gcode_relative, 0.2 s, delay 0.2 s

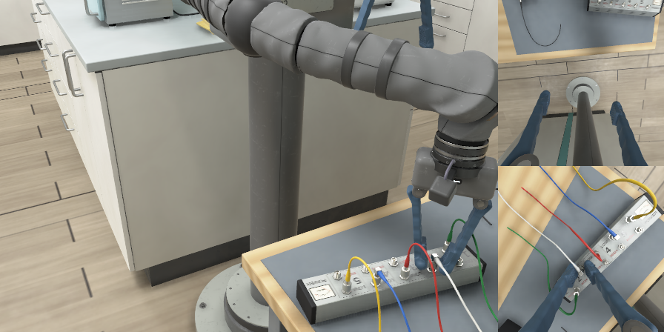R 723 -135 57, 6 -6 -100, -72 -69 0, 15. L 416 2 262, 0 0 -100, -24 -97 0, 124. Camera 1103 -607 546, -77 37 -52, 43 90 -1

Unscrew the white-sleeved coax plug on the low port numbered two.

T1 G91 G1 X0.0 Y0.0 Z0.0 A0.0 B0.0 C0.7 S0.4
